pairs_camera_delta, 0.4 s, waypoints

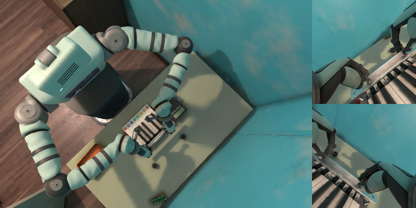R -40 224 1093, 15 -4 99, 70 71 -8, 0, tips 12 33 104, 20 45 105, 5 45 105. L 50 135 1107, -19 30 94, -70 -71 8, 0, tips 13 -34 104, 21 -46 105, 6 -45 105. Base. Camera 1208, 1 -13 -99

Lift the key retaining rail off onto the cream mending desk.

R: position x=+27 y=+32 z=+22 thumb thumb_x=+2 thumb_y=+13 thumb_z=-5 index index_x=-1 index_y=-6 index_z=-2 middle middle_x=+0 middle_y=-5 middle_z=-3 | L: position x=+29 y=+32 z=+22 rotation rx=+0.2 ry=-0.1 rz=+0.0 thumb thumb_x=+1 thumb_y=-14 thumb_z=-5 index index_x=-2 index_y=+7 index_z=-3 middle middle_x=-1 middle_y=+7 middle_z=-3 | base forward=+0 left=+0 turn_left=+0.0
